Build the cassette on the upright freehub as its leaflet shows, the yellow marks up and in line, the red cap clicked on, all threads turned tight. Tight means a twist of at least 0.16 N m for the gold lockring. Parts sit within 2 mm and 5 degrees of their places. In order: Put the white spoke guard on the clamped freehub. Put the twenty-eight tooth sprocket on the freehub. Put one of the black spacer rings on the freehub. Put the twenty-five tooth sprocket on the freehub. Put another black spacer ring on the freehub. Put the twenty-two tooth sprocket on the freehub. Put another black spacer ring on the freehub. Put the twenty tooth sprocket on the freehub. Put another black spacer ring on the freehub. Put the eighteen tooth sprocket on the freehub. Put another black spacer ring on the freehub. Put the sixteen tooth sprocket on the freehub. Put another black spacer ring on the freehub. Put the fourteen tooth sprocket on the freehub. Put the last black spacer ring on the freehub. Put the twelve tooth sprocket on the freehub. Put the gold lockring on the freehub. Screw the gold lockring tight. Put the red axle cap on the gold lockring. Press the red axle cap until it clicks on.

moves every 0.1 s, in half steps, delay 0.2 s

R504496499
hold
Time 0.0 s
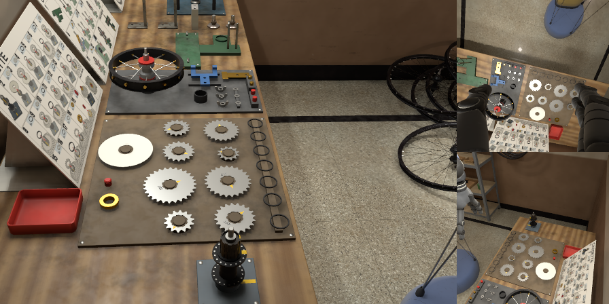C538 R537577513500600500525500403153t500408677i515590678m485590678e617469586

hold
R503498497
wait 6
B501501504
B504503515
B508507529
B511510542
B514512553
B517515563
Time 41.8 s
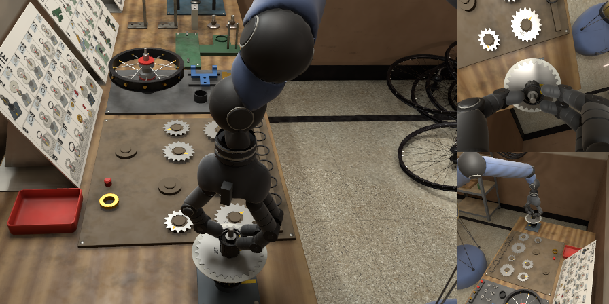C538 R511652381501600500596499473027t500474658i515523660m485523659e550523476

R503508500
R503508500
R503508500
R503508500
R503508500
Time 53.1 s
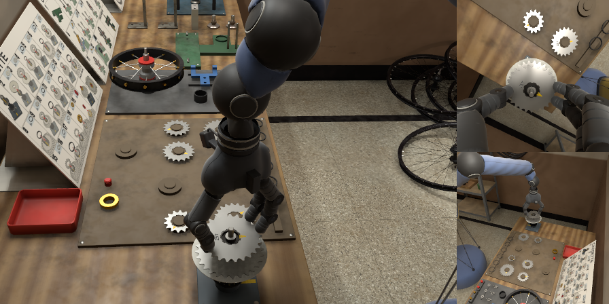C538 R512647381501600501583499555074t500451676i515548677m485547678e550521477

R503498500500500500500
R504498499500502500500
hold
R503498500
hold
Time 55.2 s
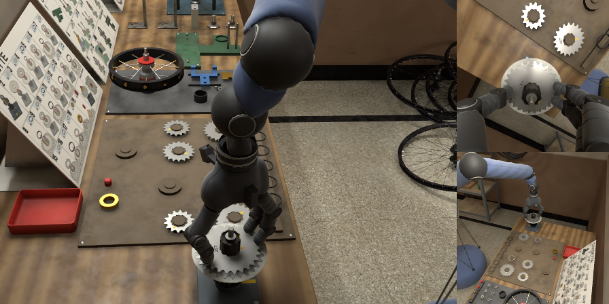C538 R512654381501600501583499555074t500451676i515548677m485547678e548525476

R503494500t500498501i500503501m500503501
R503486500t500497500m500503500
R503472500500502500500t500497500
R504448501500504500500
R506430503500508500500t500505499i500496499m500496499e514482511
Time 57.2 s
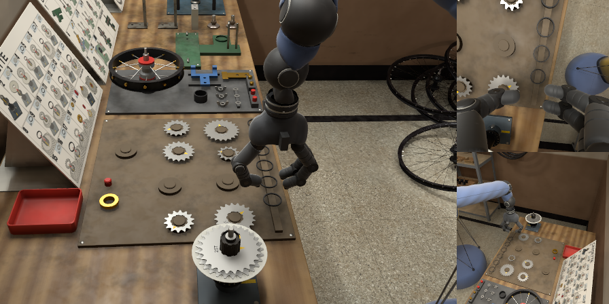C538 R534666430501600499599499514041t500466659i515529659m485529660e558542529

R508532506
R504518501
R501510501
hold
hold
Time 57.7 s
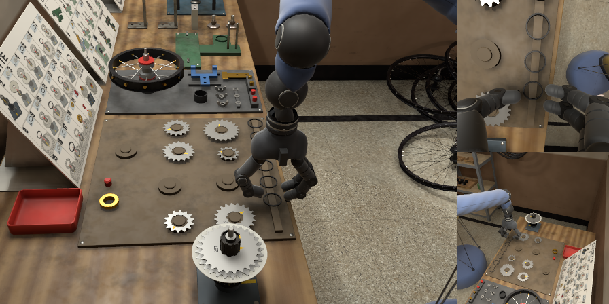C538 R535676434501600500600499509040t500468659i515530660m485530660e556550532

hold
hold
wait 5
R504508499
R504516499
R503516500
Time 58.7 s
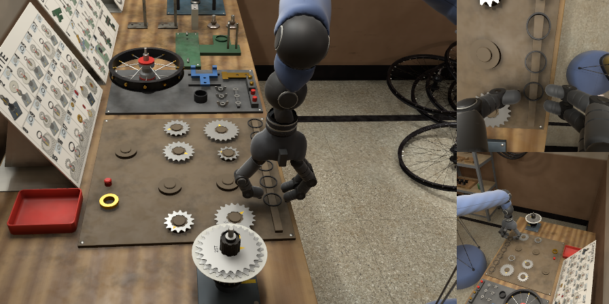C538 R535677434501600500600499509040t500468659i515530660m485530660e556550532

R503510500
hold
R503498500
Rt500505500i500496500m500496500
Rt500506500i500495500m500495500
Ri500495500m500495500
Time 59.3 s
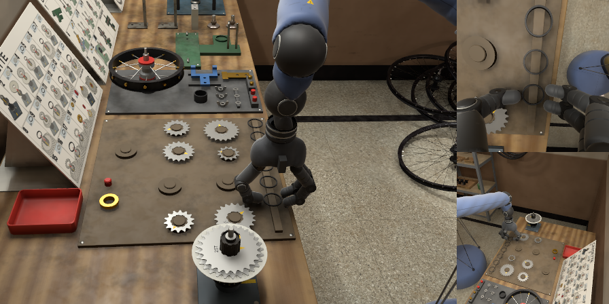C538 R535681434501600500600499509040t500468659i515530660m485530660e554551531

Rt500499500i500495500m500495500
Rt500499499i500499499m500499499
Rt500501498i500498499m500499499
Ri500500499
Rt500504499i500498499m500498499
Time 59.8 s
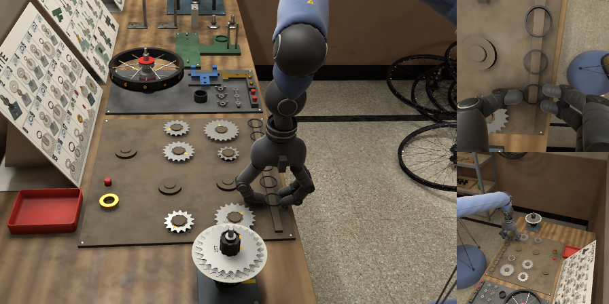C538 R535681434501600500600499509032t500471659i515525660m485525660e554551531

hold
hold
R503486500m500498500
R501472499i500498500
R496450484m500498500
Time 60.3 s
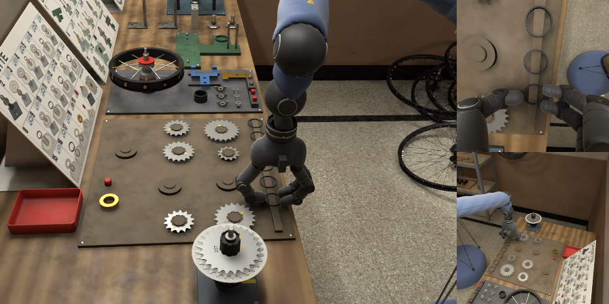C538 R535680434501600500600499509029t500473658i515525659m485524659e554551531

R490434470500498500500
R480426449500496500500e497450458
R472428432500494500500e493442436
R466434421500494500500e490440422
R465440419500494500500e492446421
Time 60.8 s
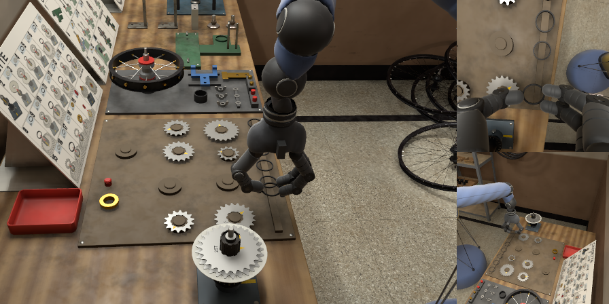C538 R532665426501600500599499511029t500473658i515525660m485524660e556542526

R463442418500492500500e492452418
R465444417499492501500t500503499i500497499m500497499
R463446415499494501500
R463448415499494501500
R463458415499492501500
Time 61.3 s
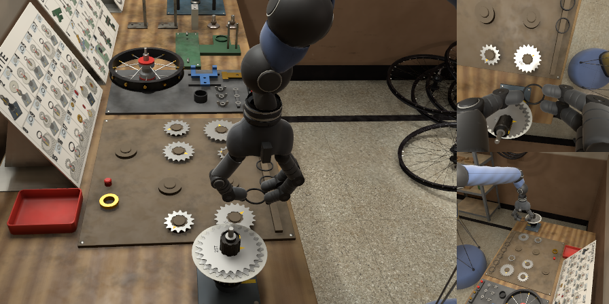C538 R521650403501600501598499518029t500473658i515525660m485524660e554525502

R466474421499494501500
R475498438499496501500
R483518460497496500500
R492528480
R499528493
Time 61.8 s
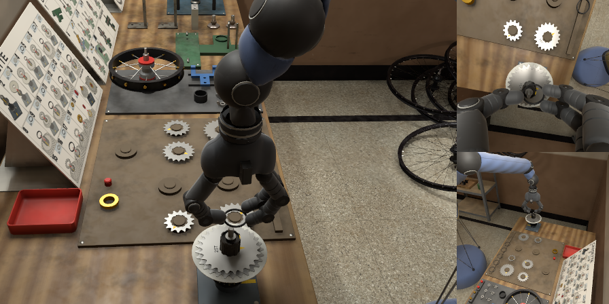C538 R512644383501600501597499523029t500473658i515524660m485524660e553518479

R503518497
R506508500
R504502501
hold
hold
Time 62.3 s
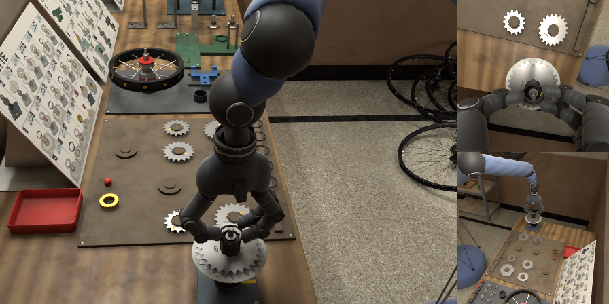C538 R511650381501600500597499524029t500473658i515524660m485524660e551521475

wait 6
R503498500
R503502500
R504506499
R504504499
R503500500e492512497
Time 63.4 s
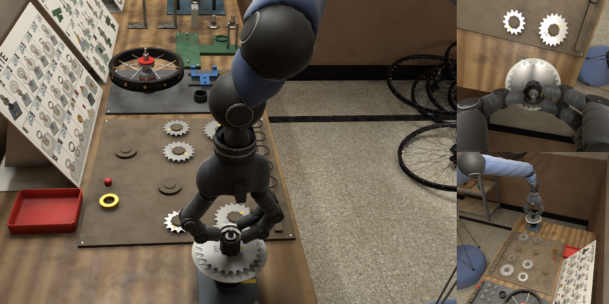C538 R511651381501600500597499524029t500473658i515524660m485524660e550521476

R503500500e493512499
R503502500e493510496
R503506500e493510496
R503508500e493510496
R503508500e493512496
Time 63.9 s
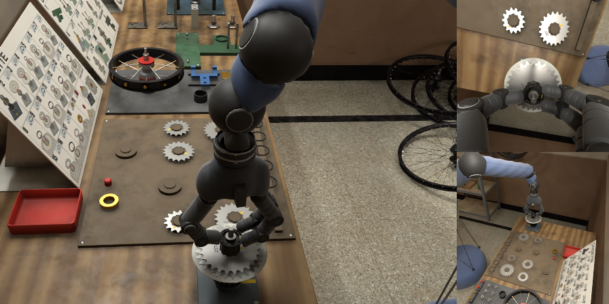C538 R511652381501600500597499524029t500473658i515524660m485524660e550522475

R503508500e492512497
R503508500
R503508500
R503508500
R503508500
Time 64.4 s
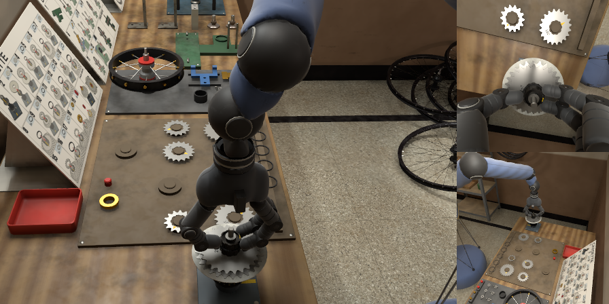C538 R511655381501600500597499524029t500473658i515524660m485524660e548524475

R503508500
R503504500
hold
hold
R503496500501498501500t500502500i500499500m500498499
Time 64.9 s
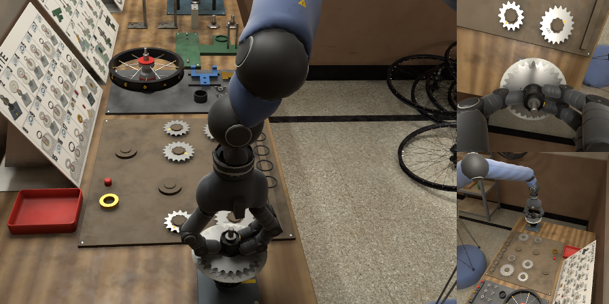C538 R511658381501600500597499524029t500473658i515524660m485524660e548525475

Rt500501500m500499500
Rt500499500i500501500m500501500
Rt500497500i500503500m500503500
Rt500496500i500504500m500504500
R503494500t500499500i500501500m500502500
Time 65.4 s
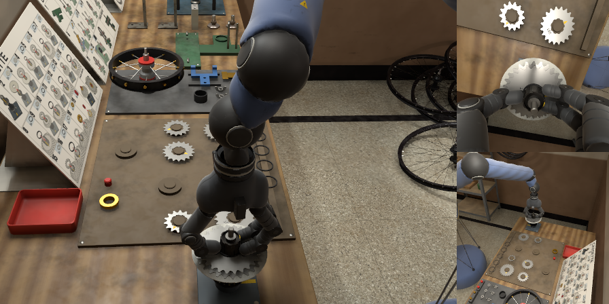C538 R511658381501600501597499525029t500473659i515525660m485524660e548525474

R504486499t500493500i500508500m500509500
R504472499t500490507i500516513m500516513
R503448500t500484516i500514515m500514515
R503428503t500489515
R503424508i500504506m500505506
